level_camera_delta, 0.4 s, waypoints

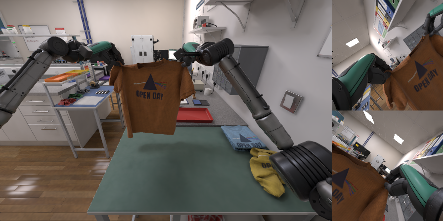R 73 92 596, -18 70 69, -18 -71 68, 0, tips 15 47 121, 21 58 126, 4 55 124, -12 51 122, -28 53 109. L -198 90 591, 36 72 59, -38 69 -62, 0, tips 15 -49 121, 21 -59 127, 4 -54 125, -13 -48 122, -27 -50 109. Base. Head 0 26. Camera 1449, 0 46 89, 100 0 0

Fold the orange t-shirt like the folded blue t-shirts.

R485524567499501499500t504518491i499481492m501493497r500500500l500500500 L484524570502498499500t504481489i498523490m501508496l500499500 B500500500 E500501
